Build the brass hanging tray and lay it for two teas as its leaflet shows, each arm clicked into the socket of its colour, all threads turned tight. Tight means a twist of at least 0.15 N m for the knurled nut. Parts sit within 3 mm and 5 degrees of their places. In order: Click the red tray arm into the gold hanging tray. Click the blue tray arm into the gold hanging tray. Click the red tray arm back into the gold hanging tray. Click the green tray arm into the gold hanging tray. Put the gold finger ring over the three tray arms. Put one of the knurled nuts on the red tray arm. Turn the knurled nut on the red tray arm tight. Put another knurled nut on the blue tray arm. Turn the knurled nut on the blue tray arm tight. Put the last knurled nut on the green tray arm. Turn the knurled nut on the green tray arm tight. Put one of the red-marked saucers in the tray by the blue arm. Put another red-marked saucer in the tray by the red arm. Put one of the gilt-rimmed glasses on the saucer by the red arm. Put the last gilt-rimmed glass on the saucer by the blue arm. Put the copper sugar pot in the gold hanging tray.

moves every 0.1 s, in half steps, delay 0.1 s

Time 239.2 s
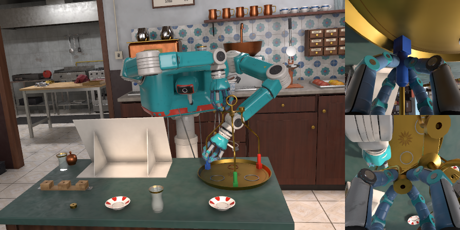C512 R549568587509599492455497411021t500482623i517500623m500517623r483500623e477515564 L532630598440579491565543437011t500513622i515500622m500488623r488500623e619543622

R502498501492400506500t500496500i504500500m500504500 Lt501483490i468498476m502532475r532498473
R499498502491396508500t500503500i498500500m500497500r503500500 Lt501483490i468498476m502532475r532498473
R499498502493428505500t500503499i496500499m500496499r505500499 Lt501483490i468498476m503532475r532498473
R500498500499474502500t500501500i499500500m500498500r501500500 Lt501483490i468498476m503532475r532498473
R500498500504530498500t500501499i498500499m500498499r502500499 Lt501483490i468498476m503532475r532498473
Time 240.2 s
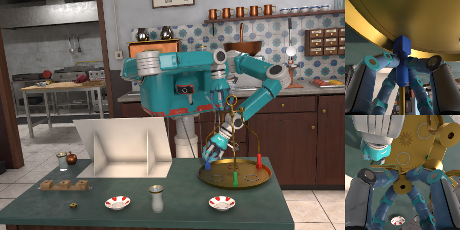C512 R549568587508599493466496406019t500484622i516500622m500516622r483500622e477516564 L532630598440579491565543437011t500513622i515500622m500488623r488500623e619543622

R499496502499470502500t500495501i505500501m500505501r495500501 Lt501483490i468498475m503532475r532498473
R500496500493424505500t500494501i506500501m500507501r494500501 Lt501483490i468498475m503532475r532498473
R500498500491400508500t500494501i506500501m500507501r493500501 Lt501483490i468498475m503532475r532498473
R499498502491396508500t500501501i500500501m500500501r500500501 Lt501483490i468498475m503532475r532498473
R499498502493428505500t500504500i497500500m500496500r504500500 Lt501483490i468498475m503532475r532498473
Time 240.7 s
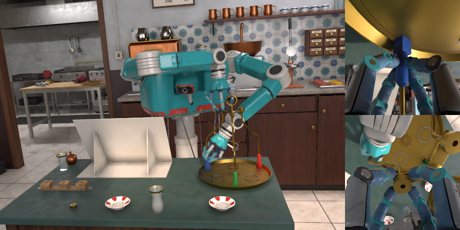C512 R549568587509599493499493400030t500478623i521500623m500521623r479500623e477516564 L532630598440579491565543437011t500513622i515500622m500488623r488500623e619543622

R500498500499474502500t500505500i496500500 Lt501483490i468498475m503532475r532498473
R500498500503530497500t500505500i495500500m500495500r505500500 Lt501483490i468498475m503532475r532498473
R500498500507576495500t500502499i497500499m500496499r503500499 Lt501483490i468498475m503532475r532498473
R500498500508600494500t500505497i492500496m500492496r508500496 Lt501483490i468498475m503532474r532498472
R500498500508604494500t500508496i489500495m500489494r512500494 Lt501483490i468498475m503532474r532498472
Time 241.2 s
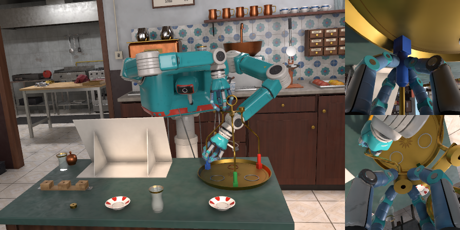C512 R549568587509599493505492400022t500482623i518500623m500518623r482500623e476516564 L532630598440579491565543437011t500513622i515500622m500488623r488500623e619543622

R499498502505574494500i490500496m500490495 Lt501483490i468498475m503532474r532498472
R499496502503532497500t500507497i491500496r510500496 Lt501483490i468498475m503532474r532498473
Lt501483490i468498475m503532474r532498473
Lt501483490i468498475m503532474r532498473
Rt500506497i492500496m500492496r508500496 Lt501483490i468498475m503532474r532498473
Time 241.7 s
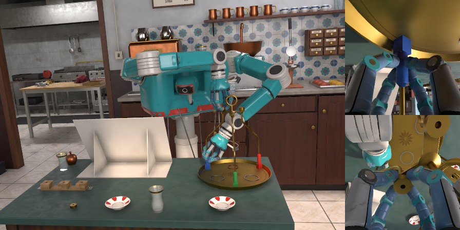C512 R549568587508599492454497411020t500483623i517500622m500516622r484500622e477516564 L532630598440579491565543438011t500513622i515500622m500488623r489500623e619543622

R500496500500498500500t500502499i497500499m500497499r503500499 Lt501483490i468498475m503532474r532498473
R500496500500494500500t500499500i501500500m500501500r499500500 Lt501483490i468498475m503532474r532498473
R499496502496464502500t500498500i502500500m500502500r498500500 Lt501483490i468498475m503532474r532498473
R499498502493424505500t500497500i503500500m500503500r497500500 Lt501483490i468498475m503532474r532498473
R500498500491400508500t500497500i503500500m500503500 Lt501484490i468498475m503532474r532498473
R500498500491396508500t500502501i499500501m500499501r501500501 Lt501484490i468498475m503532474r532498473
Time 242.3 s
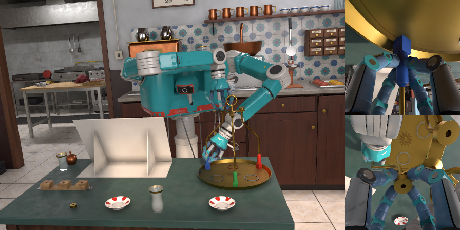C512 R549568587509599492480494402024t500481623i519500623m500518622r482500623e477516564 L532630598440579491565543437011t500513622i515500622m500488623r488500623e619543622

R500498500495428506500t500502499i497500499m500498499r503500499 Lt501484490i468498475m503532474r532498473
R499498502499474502500t500501500i499500500m500500501r501500500 Lt501484491i468498475m503532475r532498473
R499498502503532497500t500502499i498500499m500498499r502500499 Lt501484491i468498475m503532474r532498473
R500498500507578495500t500506498i493500497m500493497r507500497 Lt501484491i468498475m503532474r532498473
R500498500508600494500i491500496m500491496r509500496 Lt501484491i468498475m503532474r532498473
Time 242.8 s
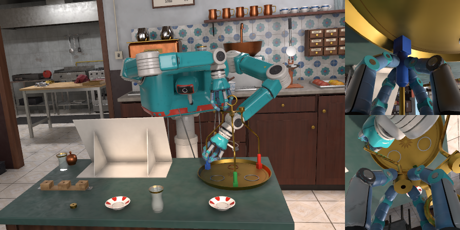C512 R549568587509599493521491403024t500481623i519500623m500519623r482500623e476516564 L532630598440579491565543437011t500513622i515500622m500488623r488500623e619543622

R500498500509604492500i492500497m500492497r508500497 Lt501484491i468498475m503532475r532498473
R500498500505570494500t500501499i498500499m500498499r502500499 Lt501484491i468498475m503532475r532498473
Rt500498501i502500501m500502501r498500501 Lt501484491i468498475m503532474r532498473
R499498502497470503500t500497501i504500501m500504501r497500501 Lt501484491i468498475m503532474r532498473
R499498502493424505500t500496500i504500500m500504500r496500500 Lt501484491i468498475m503532474r532498473
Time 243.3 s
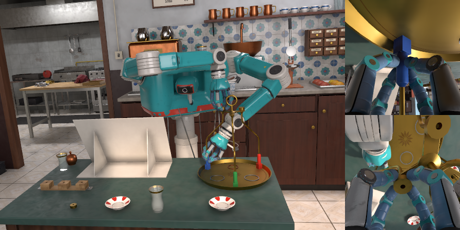C512 R549568587509599492455497411021t500482622i517500622m500517622r483500622e477516564 L532630598440579491565543437011t500513622i515500622m500488623r488500623e619543622

R500498500492400506500i503500500m500503500r497500500 Lt501484491i468498475m503532474r532498473
R500498500491396508500t500503500i498500500m500498500r502500500 Lt501484491i468498475m503532474r532498473
R500498500493428505500i496500501m500497501 Lt501484491i468498475m503532474r532498473
R499498502499474502500r504500501 Lt501484491i468498475m503532474r532498473
R499498502504530498500t500501500i499500500m500499500r501500500 Lt501484491i468498475m503532474r532498473
